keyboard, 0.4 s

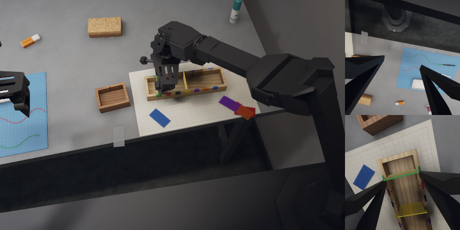R -34 724 453, -14 99 -4, -15 2 99, 60. L -345 559 270, 4 100 -4, -99 3 -13, 66. Camera 767, 0 90 43, 100 0 0

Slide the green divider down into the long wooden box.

R> i1 l2 z6
